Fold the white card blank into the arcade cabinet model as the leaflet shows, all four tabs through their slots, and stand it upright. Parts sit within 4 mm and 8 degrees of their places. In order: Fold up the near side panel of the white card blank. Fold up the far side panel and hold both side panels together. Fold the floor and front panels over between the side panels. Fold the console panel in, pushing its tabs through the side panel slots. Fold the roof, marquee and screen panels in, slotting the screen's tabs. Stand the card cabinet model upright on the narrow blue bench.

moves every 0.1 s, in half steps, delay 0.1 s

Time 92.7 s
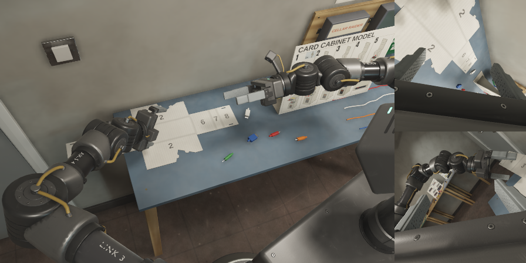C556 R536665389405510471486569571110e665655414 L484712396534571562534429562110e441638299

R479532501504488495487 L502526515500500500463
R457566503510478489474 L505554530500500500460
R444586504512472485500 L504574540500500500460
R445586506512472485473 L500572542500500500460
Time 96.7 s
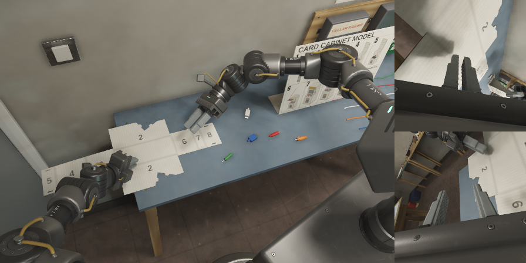C556 R509708391436540435464559572044e615658418 L465736374537564568531423555010e434654276

L477490403537500479516
L478498405537500479500
L481510408537500479508
L481520417538500478500
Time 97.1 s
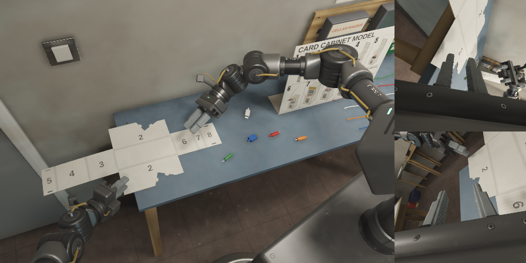C556 R509708391436540435464559572044e615658418 L460734354544540580519408535022e433661251

L482530429538502478500
L479538459537502479500
L481544484535500481500
L491534496523500488500
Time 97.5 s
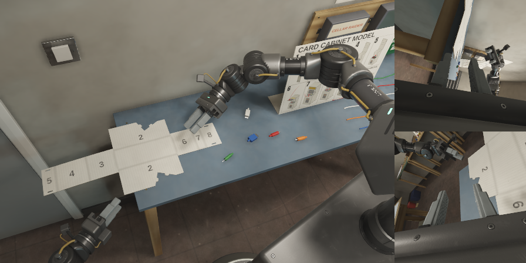C556 R509708391436541435464559572044e615658418 L456739341548512587506401510030e439677243

hold
hold
hold
hold
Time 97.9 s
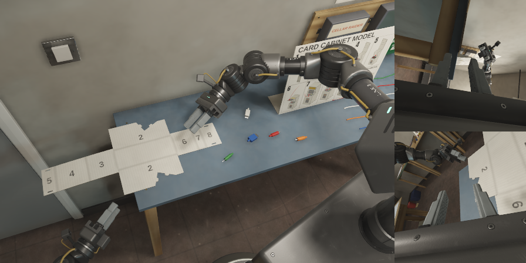C556 R509708391436540435464559572044e615658418 L454743340549501587501400500030e446689245

L518500533502498499500
L534500562
L539500570499498498500e501506551
L530500556497498499487
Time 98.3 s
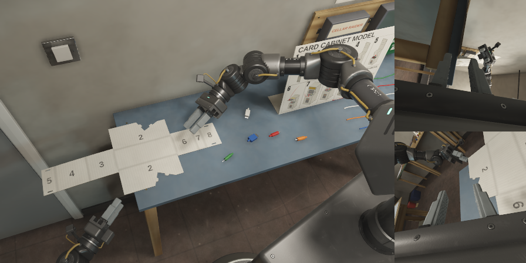C556 R509708391436541435464559572044e615658418 L458743346548499588500400499030e446690248

L523498540
L516500525
L508500514
hold
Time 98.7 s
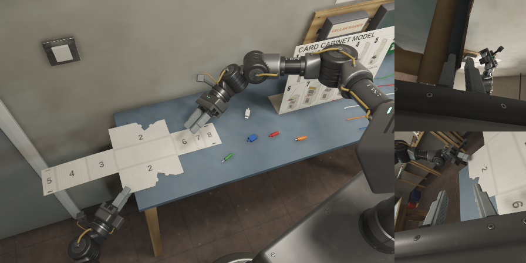C556 R509708391436540435464559572044e615658418 L463743355547500588500400500017e446690255

hold
L500500500500500500483
hold
hold
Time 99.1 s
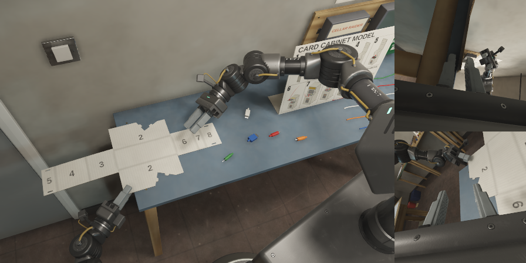C556 R509708391436540435464559572044e615658418 L463743356547500588500400500017e447690256

hold
hold
hold
L500488500
L501472497
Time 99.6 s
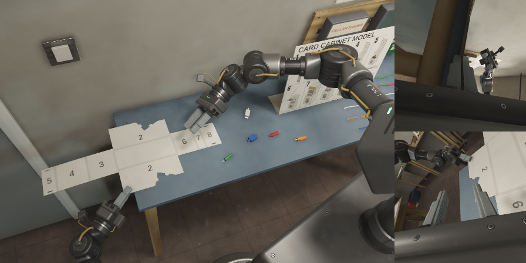C556 R509708391436540435464559572044e615658418 L463743356547500588500400500001e447691256

L508442483501498502500
L523424465501496502500
L537432442500494500500
L549452424502492499500
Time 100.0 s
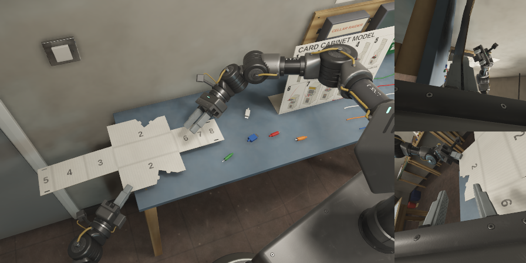C556 R509708391436540435464559572044e615658418 L466731351545500589501400500001e441682250

L556472416502492499500
R497506502497500499500 L556480416502492499500
R483534518489500493500 L549484424500492500500e502480447
R468564532479500489500 L541484437500494500500
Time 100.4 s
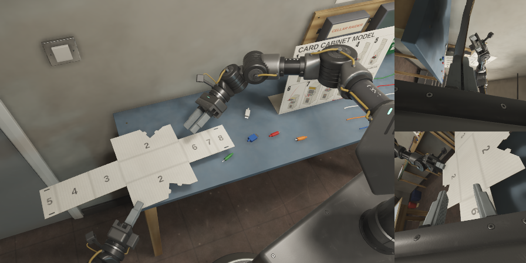C556 R509709392436540434464560571044e614659418 L477726335539500592500400500001e439675234

R456572528478500490500 L527486460502496499500
R449562513483500492500 L516492476502498499500
R443536488491500494500 L509496487
R444516471 L504496495500500500500
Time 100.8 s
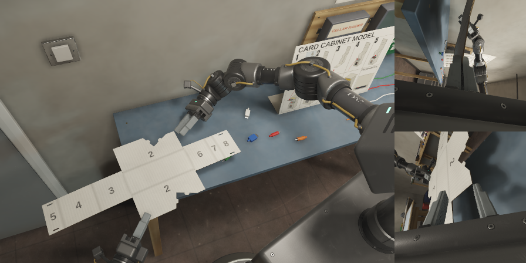C556 R500722396439535429468572562044e597665411 L482723327536500593500400500001e440672228

R462506474500502500500
hold
hold
R501498502
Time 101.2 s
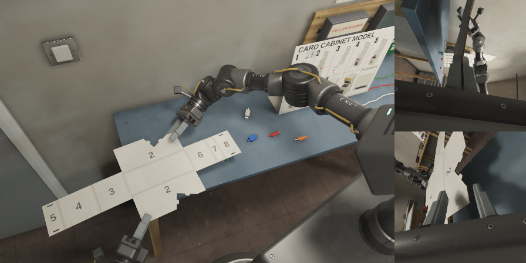C556 R493723392439535429469572562044e589668407 L482723327536500593500400500001e440672227

L500500500
R499498498504500502481 L499498498495500496500
R500500500510500505500 L499492498486502492500
R501492502520500509471 L499486503476502489500
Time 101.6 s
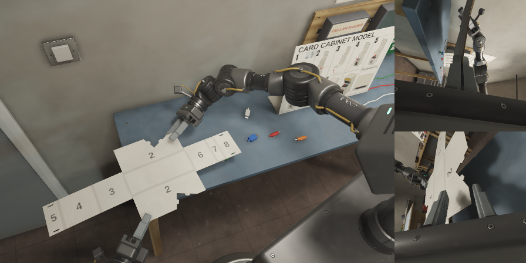C556 R493723392438535430468571563034e589667407 L482723326537502593498400503001e440671227

R504476502526500512500 L501486509470500486500
R506468506531500516492 L502488515469500484500
R509472506534500517500 L502490522469500484500
R510480513537500517500 L502494529469500484500
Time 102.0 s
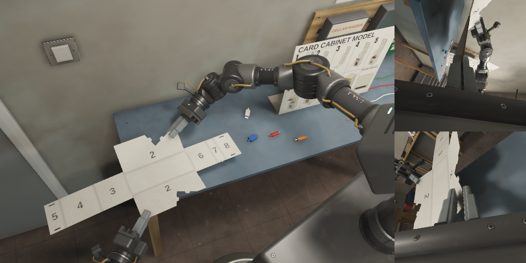C556 R494719393435542437463555575012e596664411 L482720328538517591489403523001e438664225

R512490519538500519500 L501498539469500484500
R514500527536500520497 L502502548469500484500
R516506533535500518500 L503502557469500484500
R517506532531500516513 L505502561469500484500e482484565
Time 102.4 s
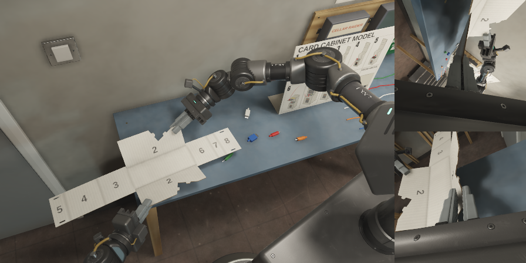C556 R496717397429548448457529586010e604659415 L482720337541532586478412543002e435660229

R523504526526500512500 L502504564469500484500
R527506516517500508527 L501506563467500485500
R526508507509500504500 L500508561467500485500
R525510499503500501521 L498508553467500485500
